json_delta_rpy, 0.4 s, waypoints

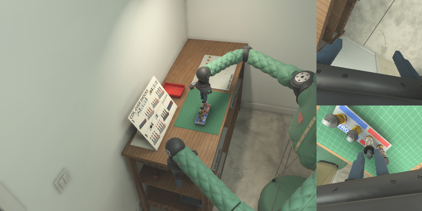R 642 -380 139, -1 0 -100, 54 -84 0, 22. L 821 257 230, 0 0 -100, 0 100 0, 110. Base. Camera 755 1018 1395, 10 -73 -67, -99 -3 -12

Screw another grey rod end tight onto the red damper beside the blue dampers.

{"right": {"position": {"x": 0.1, "y": 0.0, "z": 0.0}, "rotation": {"roll": 0.0, "pitch": -0.6, "yaw": 5.6}, "grip": 0.00}, "left": {"position": {"x": 0.4, "y": 0.5, "z": -0.1}, "rotation": {"roll": -0.1, "pitch": -0.1, "yaw": 0.0}}, "base": {"forward": -0.4, "left": -0.6, "turn_left": 0.0}}
